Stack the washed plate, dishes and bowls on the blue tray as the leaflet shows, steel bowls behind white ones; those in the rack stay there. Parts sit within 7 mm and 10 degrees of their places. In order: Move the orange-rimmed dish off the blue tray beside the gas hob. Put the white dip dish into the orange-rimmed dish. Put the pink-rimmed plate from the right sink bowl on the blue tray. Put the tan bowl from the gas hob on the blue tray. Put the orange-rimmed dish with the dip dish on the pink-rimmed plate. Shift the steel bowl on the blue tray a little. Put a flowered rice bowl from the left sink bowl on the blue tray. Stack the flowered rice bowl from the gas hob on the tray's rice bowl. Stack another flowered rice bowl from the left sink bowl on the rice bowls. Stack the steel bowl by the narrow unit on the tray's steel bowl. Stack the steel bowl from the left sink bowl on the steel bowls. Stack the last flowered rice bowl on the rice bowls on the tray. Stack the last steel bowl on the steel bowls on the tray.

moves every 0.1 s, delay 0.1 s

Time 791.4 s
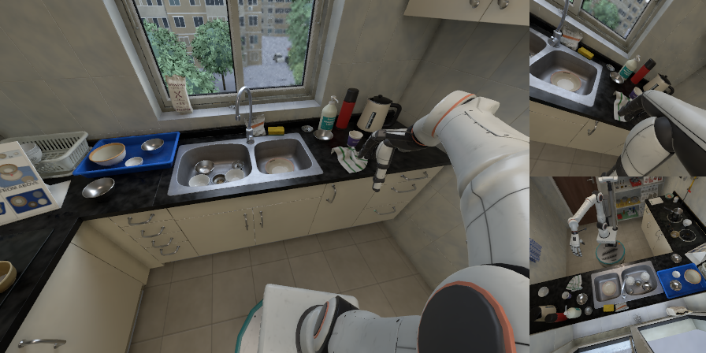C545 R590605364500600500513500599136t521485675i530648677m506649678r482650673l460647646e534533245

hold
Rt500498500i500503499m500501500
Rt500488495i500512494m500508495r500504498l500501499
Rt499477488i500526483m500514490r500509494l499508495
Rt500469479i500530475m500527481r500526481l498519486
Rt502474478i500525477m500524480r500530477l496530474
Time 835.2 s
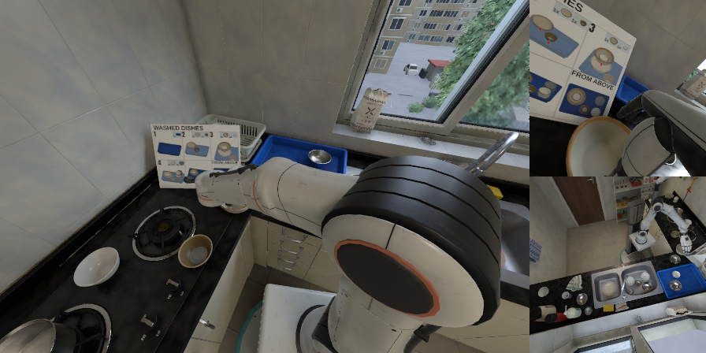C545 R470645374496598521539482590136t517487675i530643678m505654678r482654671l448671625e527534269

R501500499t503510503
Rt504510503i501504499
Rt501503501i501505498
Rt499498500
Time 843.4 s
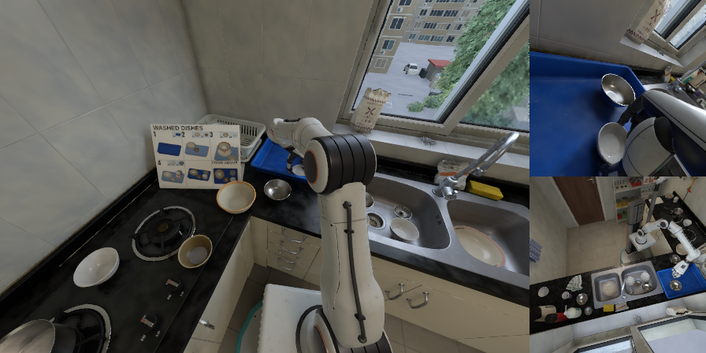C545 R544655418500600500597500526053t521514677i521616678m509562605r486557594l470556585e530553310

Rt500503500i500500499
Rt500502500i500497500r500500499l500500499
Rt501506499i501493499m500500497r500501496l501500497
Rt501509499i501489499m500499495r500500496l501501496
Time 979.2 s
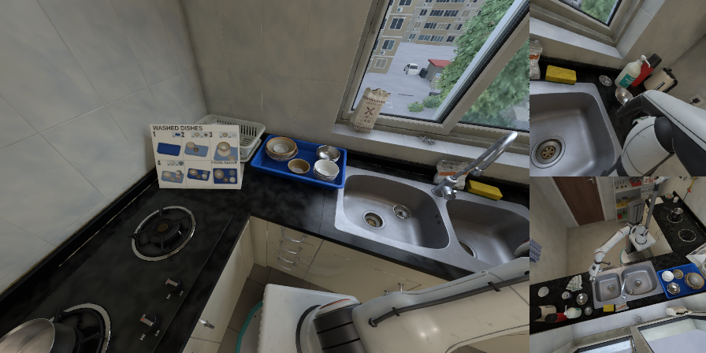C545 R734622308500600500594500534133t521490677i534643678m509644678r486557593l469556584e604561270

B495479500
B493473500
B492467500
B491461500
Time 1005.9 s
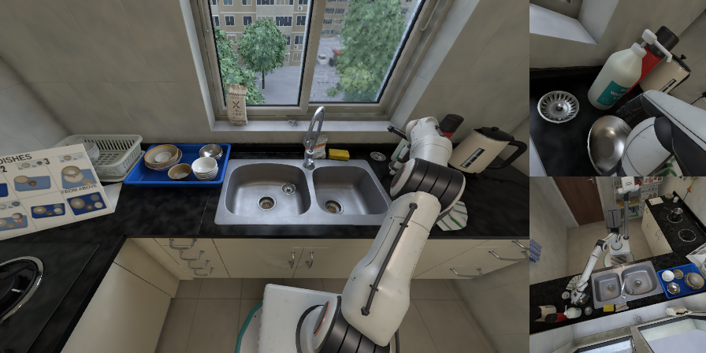C545 R672650415500600499591500542126t522494677i534645678m509637678r486557594l470556584e584572315

Ri500501500m500495500
Rm500495500
Rt500499500m500495500
Rt500503501i500497501m500499500
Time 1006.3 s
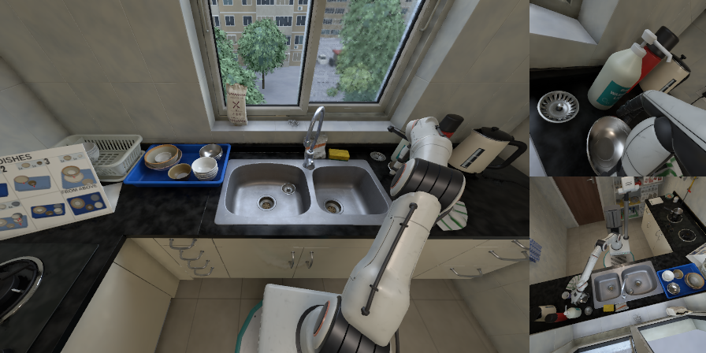C545 R672650415500600499591500542126t521492677i534647678m509631678r486557594l470556584e584572315

Rt500510502i500494502m500498500r500501497l500500497
Rt500517502i500492502m500496499r500500496l501500496
Rm500494500r500500496
R500497499t500511502i500497501m500491500r500500496l501501496
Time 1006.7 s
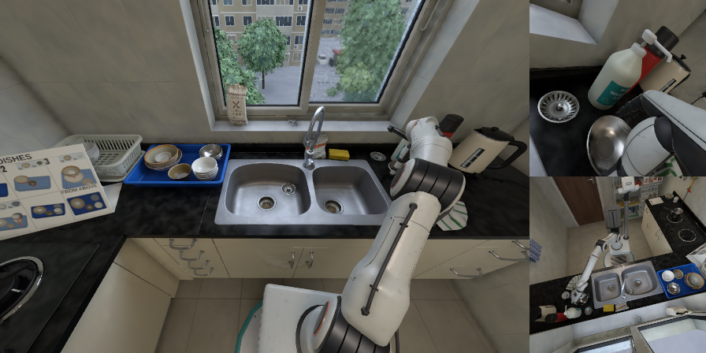C545 R672650415500600499591500542117t522498678i534640680m509633678r486557590l470556581e584572315

R499487499t499509501i499497501m500488500r500500496
R499474499r500501496l501501497
R499460500m500490499r500501496l500501497
R498453499t500511501i500498500r500501496l500501497
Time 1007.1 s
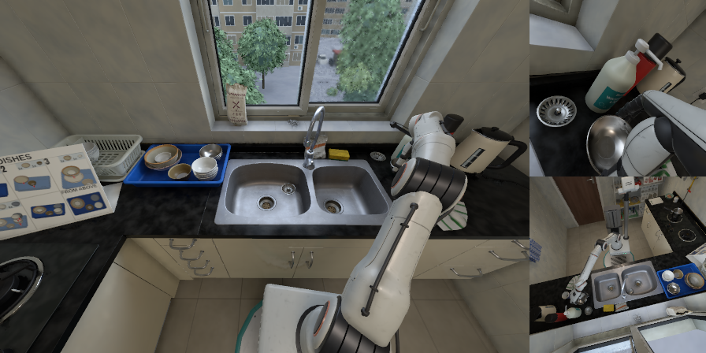C545 R672643415500600500591500542116t521497678i533638680m509631678r486557586l470557577e583571314

R491451495
R481453490500499500500r499501497l500501497
R468464484500498500500
R459476479500497500500t500514502i500502499m500494500r499502498l500501498
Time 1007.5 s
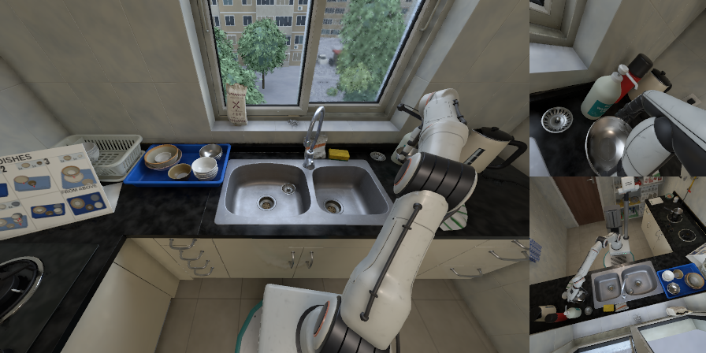C545 R667623413500600500590499543116t521495677i533636681m509629678r486558582l470558574e580565311

R454485477499497500500
R452490476499497501500
R452494476499497501500r500502498
R450496475499497501500
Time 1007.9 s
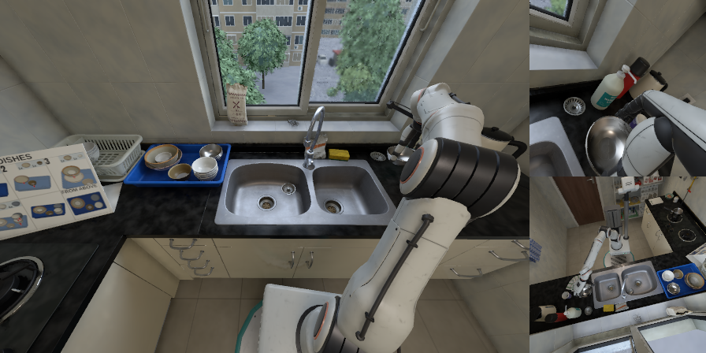C545 R647618403501600501588499547116t521496677i533637680m509630678r486560580l469559573e567548297

R451497476499497501500
R452498477499497501500
R450499478499497502500
R450499479499497502500
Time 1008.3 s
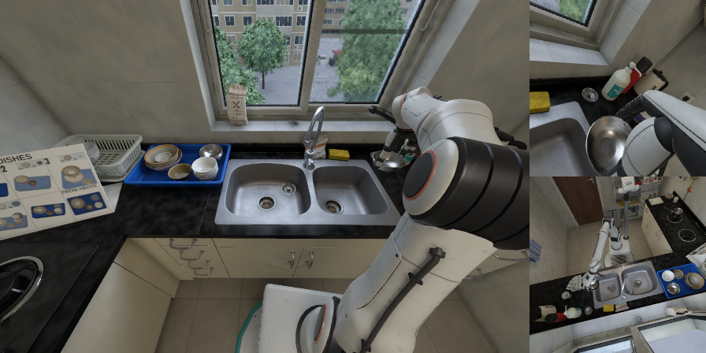C545 R626617393501600501586498551116t521496677i533637680m509630678r486561579l469559572e555538282

R450499481499497501500
R449499482498496501500
R449500484498496502500
R449500485499497502500
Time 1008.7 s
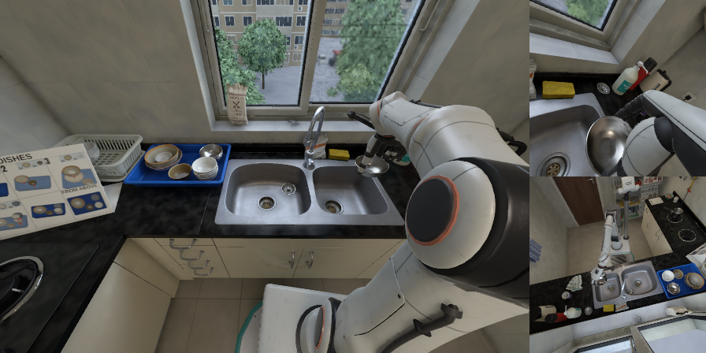C545 R604617385501600501583499555116t521496677i533637680m509630678r486561579l469559572e546533269

R448499486499497501500
R447499486499497501500
R448500488499497501500
R447500489499496502500
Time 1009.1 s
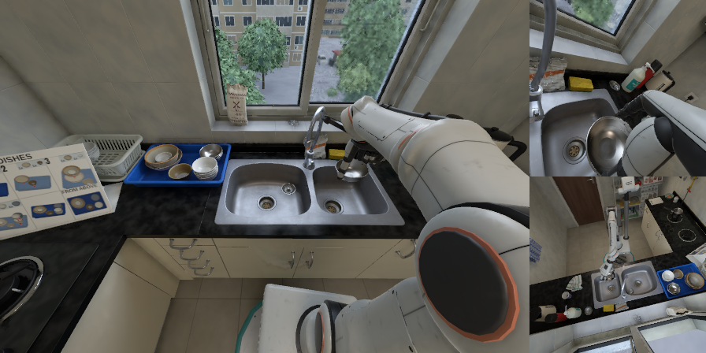C545 R582617379501600501581498559116t521496677i533637680m509630678r486561579l469559572e541532257

R448500490499496502500
R448499490499497502500
R447499490499497501500
R447500491499496501500
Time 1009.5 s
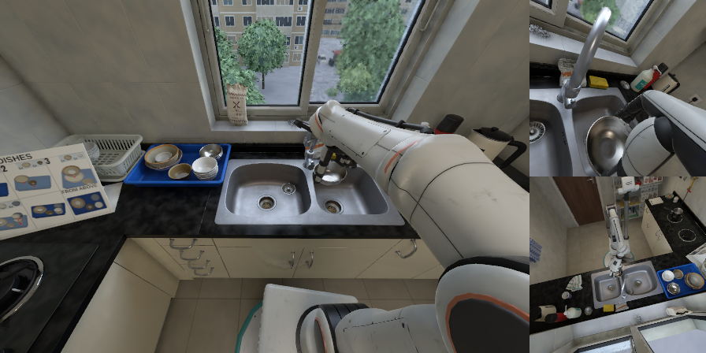C545 R559617375501600501578498562116t521496677i533637680m509630678r486561579l469559572e541532249

R446500492499496502500
R446500493499497502500
R447500494499497502500
R446500494498496502500
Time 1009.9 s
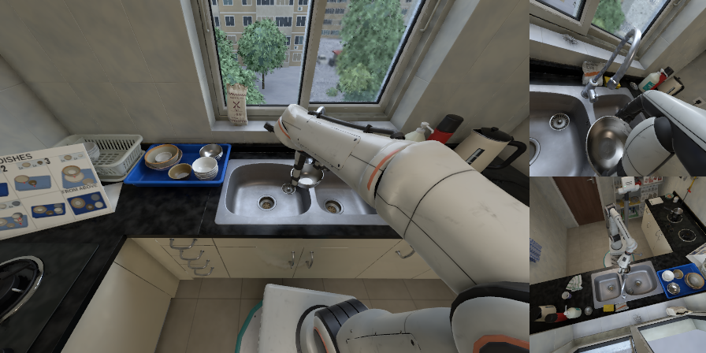C545 R536617371502600501575498566116t521496677i533637680m509630678r486561579l469559572e543532248

R447499494499496501500t502514502m500493500
R451500495499497501500
R460500496499497502500
R472500497
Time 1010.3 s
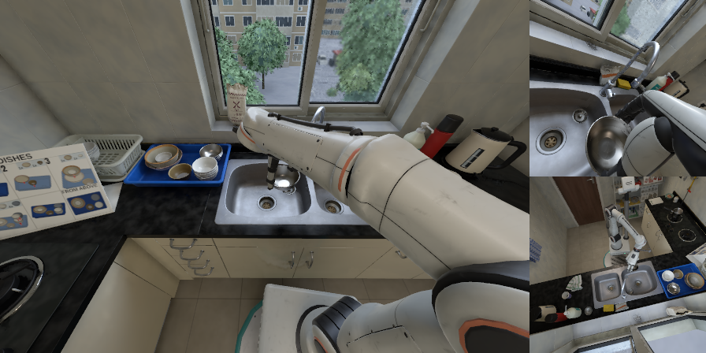C545 R515617369502600501572498569116t522496677i533637680m509630678r486561579l469559572e542532253

R486499499
R495499500
hold
Rt499514502
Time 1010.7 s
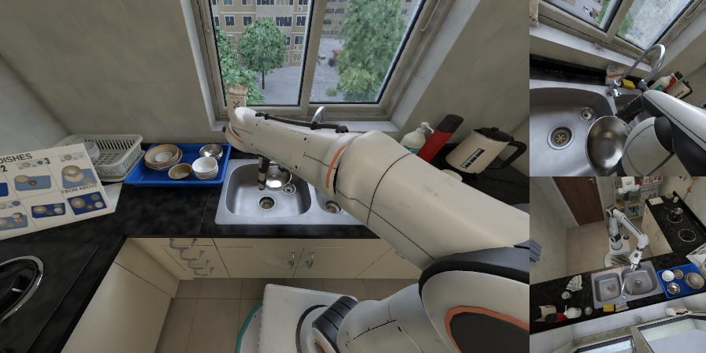C545 R509617368500600500571499570116t522496677i533637680m509630678r486561579l469559572e541532255

hold
hold
R502500500
hold
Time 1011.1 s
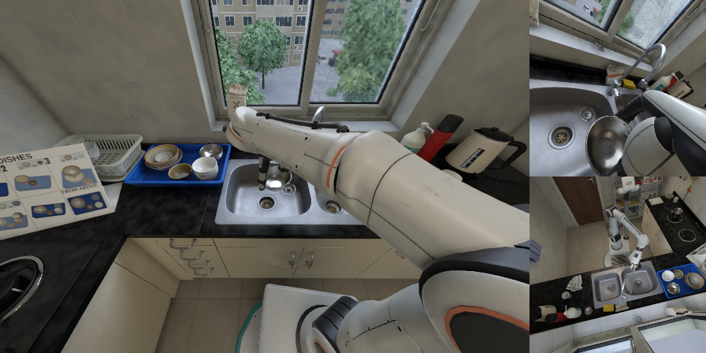C545 R509617368500600500571500570116t521496677i533637680m509630678r486561579l469559572e541532255

hold
R501499500
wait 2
B500503500
B499511500
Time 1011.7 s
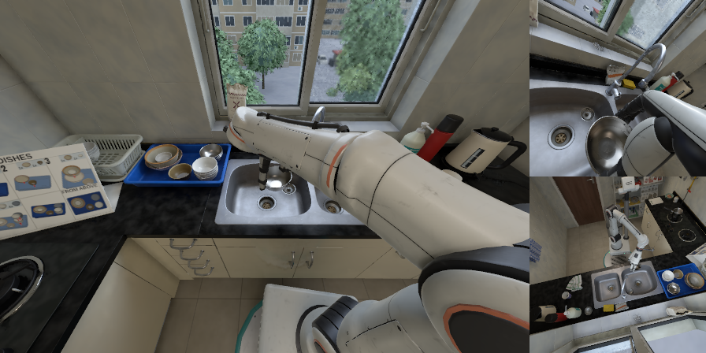C545 R509617368500600500571500570116t521496677i533637680m509630678r486561579l469559572e541532255

B497522500
B495534500
B494544501
B493552501
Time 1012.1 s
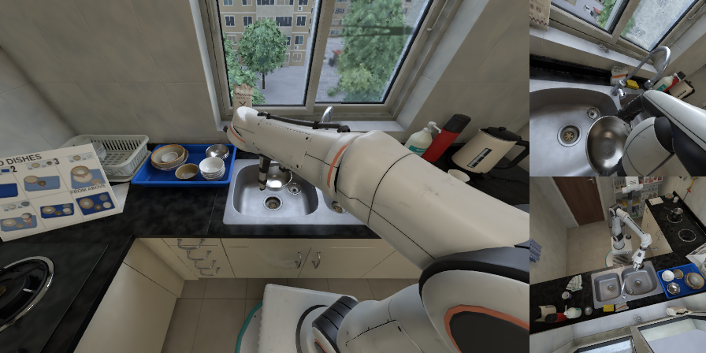C545 R509617368499600500571500570116t521496677i533637680m509630678r486561579l469559572e543532255

B492558501
B491563501
B491564501
B491564500
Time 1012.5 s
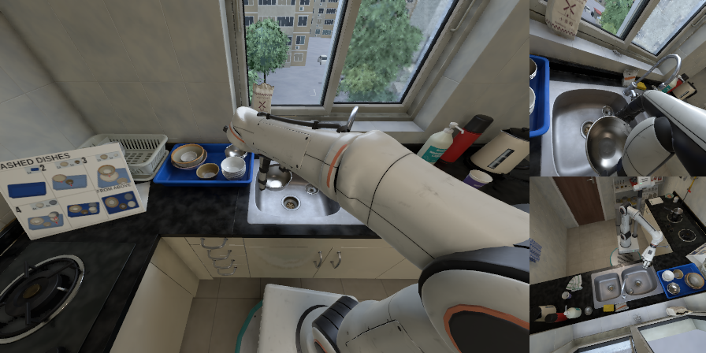C545 R509617368500600500571500570116t521496677i533637680m509630678r486561579l469559572e544532255

B492560501
B493554501
B494548501
B495540500
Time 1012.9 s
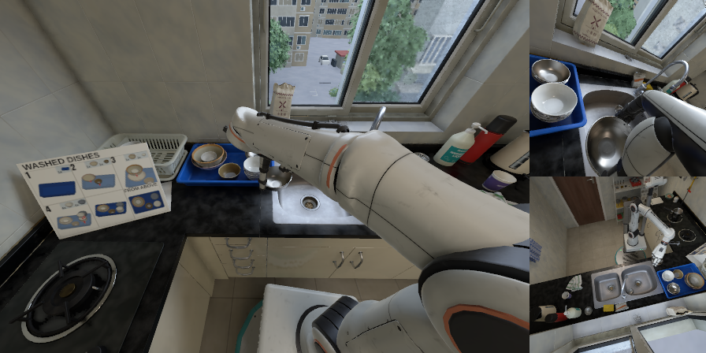C545 R509617368500600500571500570116t521496677i533637680m509630678r486561579l469559572e544532255

B496529500
B497517500
hold
hold
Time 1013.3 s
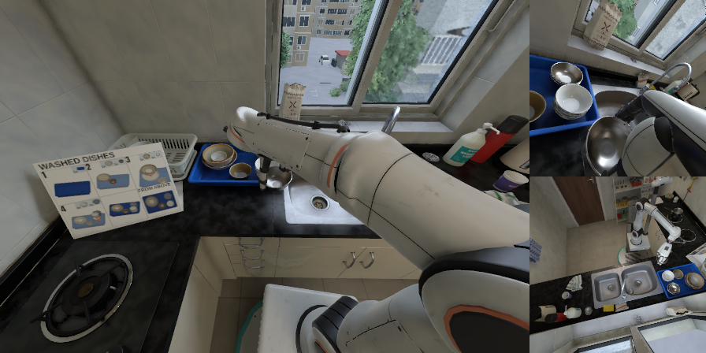C545 R510617368500600500571500570116t521496677i533637680m509630678r486561579l469559572e542532255

hold
hold
R499499512
R498499525500501500500
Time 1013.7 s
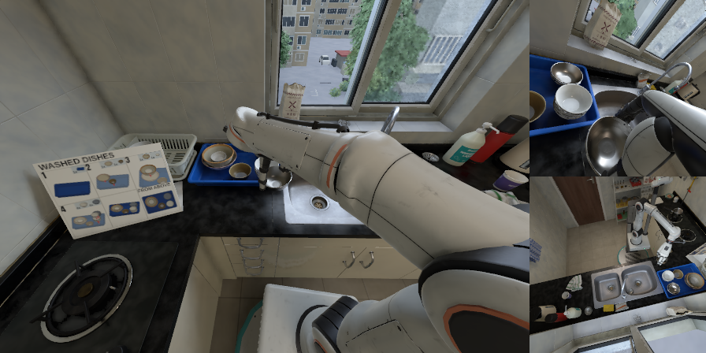C545 R509617369500600500571500570116t521496677i533637680m509630678r486561579l469559572e541532255

R496500539
R495500547500502500500
R495500553
R494500554501502500500
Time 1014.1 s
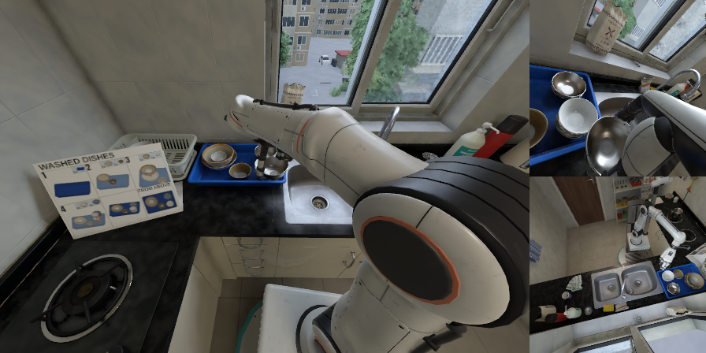C545 R507617387500600499573501569116t521496677i533637680m509630678r486561579l469559572e534533268

R494500553
R494500553502501501500
R495500554502502501500
R495501553
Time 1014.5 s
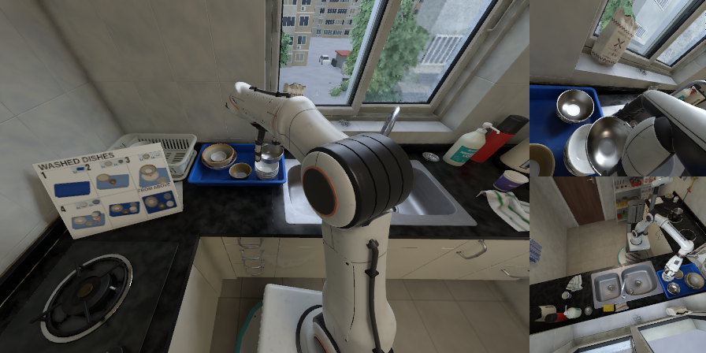C545 R504617410500600498574501567116t521496677i533637680m509630678r486561579l469559572e525541289

R495503552502502500500
R495504550
R495506544502501500500
R496508538
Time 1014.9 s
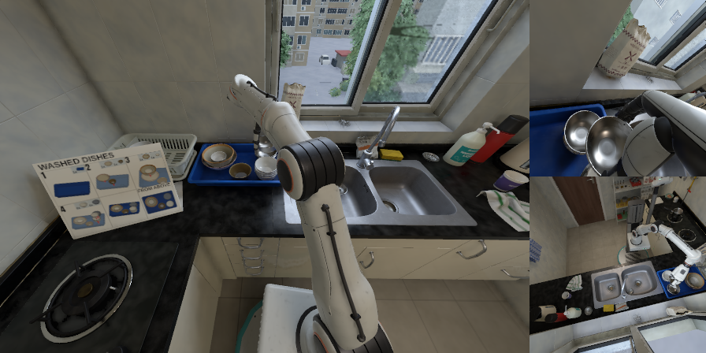C545 R502619432501600498576501565116t521496677i533637680m509630678r486561579l469559572e518555310

R496510533502501501500
R498514525
R499516515
R499510506
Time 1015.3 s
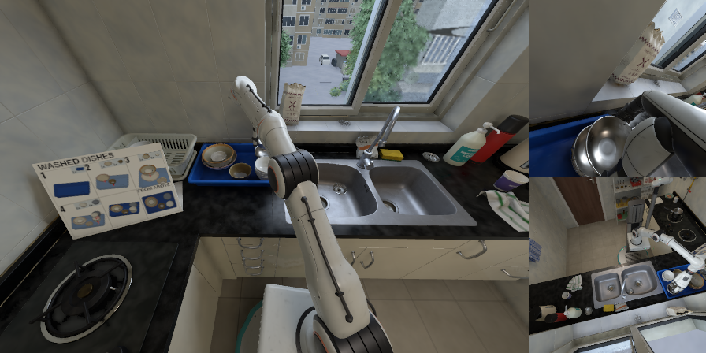C545 R500625445500600499577501564116t521496677i533637680m509630678r486561579l469559572e514573324

R500502501
hold
hold
hold
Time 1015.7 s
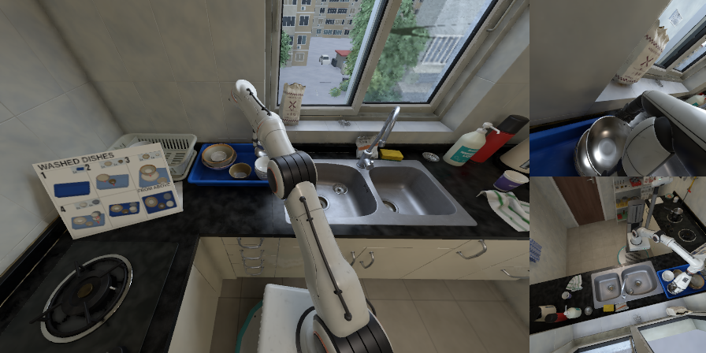C545 R500627447500600500577500564116t521496677i533637680m509630678r486561579l469559572e514575325

hold
R501498498
R500497498t501513502i500503499
hold
hold
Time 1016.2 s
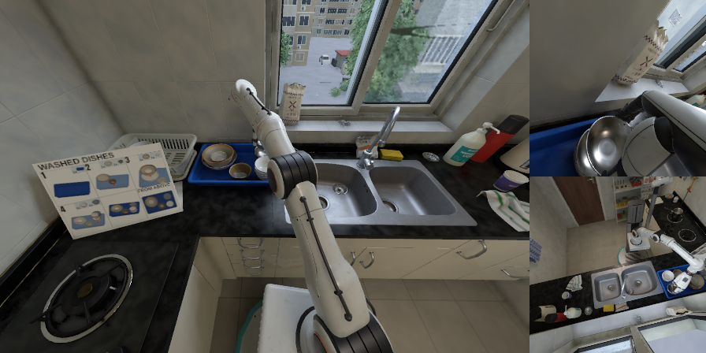C545 R500627446500600500577500564116t521496677i533637680m509630678r486561579l469559572e514574325

hold
R503510499
R504522500
R503529500
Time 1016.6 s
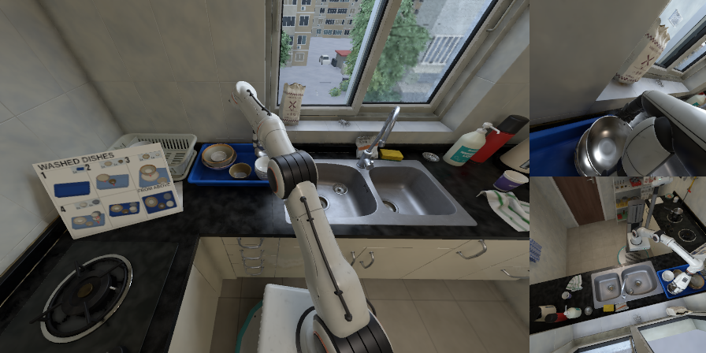C545 R500630447500600500577500564116t521496678i533637680m509630678r486561579l469559572e514574325

R501527499
R501521499
R501512499
R501504498
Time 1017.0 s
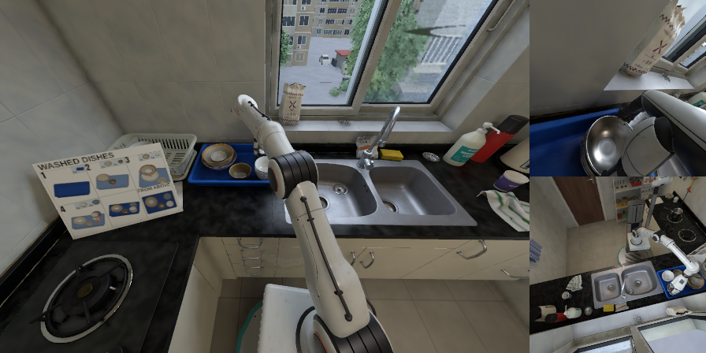C545 R501641447500600500577500564116t521496678i533637680m509630678r486561579l469559572e514574325

R501500498
hold
hold
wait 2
Rt500506501i500501500m500496500
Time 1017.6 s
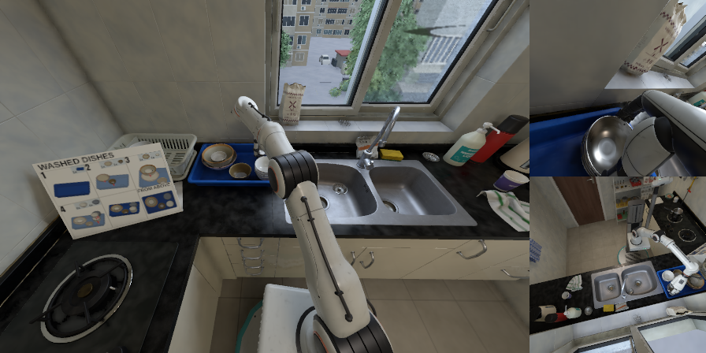C545 R501642447500600500577500564116t521496678i533637680m509630678r486561579l469559572e514574325

Rt500499500m500499500
Rm500501500
Rt500498500i500501500m500502500
Rt500499500m500502500
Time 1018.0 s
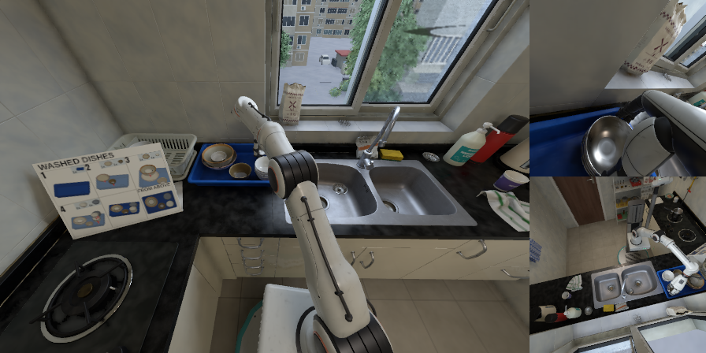C545 R501642447500600500577500564119t521494677i533638680m509631678r486561579l469559572e514574325

Rt500498500m500503500
hold
Ri500502499m500502500
hold
Ri500503499
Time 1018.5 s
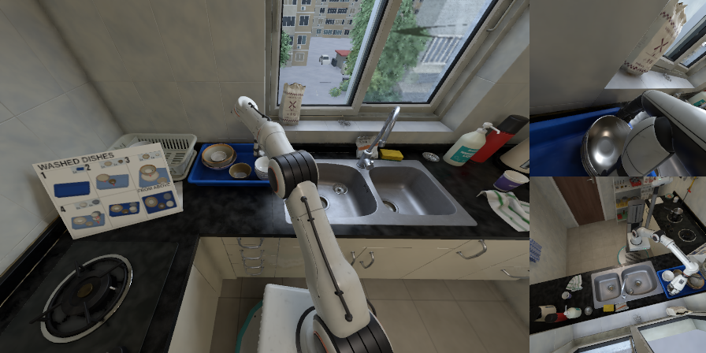C545 R501642447500600500577500564123t521492677i533637680m509634678r486561579l469559572e514574325

Ri500506499
hold
Ri500506498m500502500r501499501l500499501
Rt500498500i500505499m500507500r501498506l499499504
